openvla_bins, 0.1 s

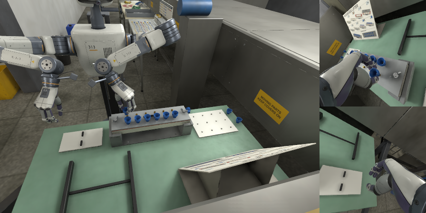R -464 46 713, -5 75 66, -15 65 -75, 26, tips 15 27 125, 24 67 125, 6 68 125, -10 40 66, -21 39 60. L -168 14 776, -6 76 65, -90 -32 30, 21, tips 15 -29 124, 24 -65 125, 7 -66 125, -10 -43 56, -22 -42 51. Base. Camera 690, 5 -76 -65

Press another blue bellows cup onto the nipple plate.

128 128 128 128 128 128 70 128 128 128 128 128 128 128 128 128 128 128 128 128 128 128 129 130 130 128 128 128 16 128 128 128 128 128 128 128 128 128 128 128 128 128 128 128 128 128 128
